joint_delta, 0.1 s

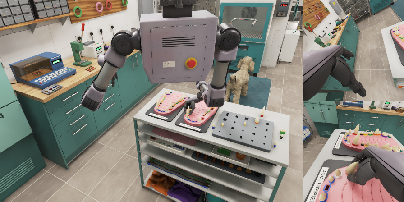R joints 4 0 79 39 -78 -40, 378 -136 48, -40 26 -88, 72 69 -12, 11, tips 15 27 125, 22 62 126, 5 45 63, -12 43 56, -28 40 51. L joints -6 35 124 25 -76 19, 445 380 298, 0 0 -100, -100 0 0, 96, tips 15 12 123, 26 -105 124, 5 -106 125, -16 -106 122, -40 -102 103. Torso joints 702. Base. Camera -872 98 922, 85 2 -52, -1 -100 -5

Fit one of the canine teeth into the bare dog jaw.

R500500499499501500500t500501500i500502500m500500500r500500500l500499501 L500500500500500500500 B500500500
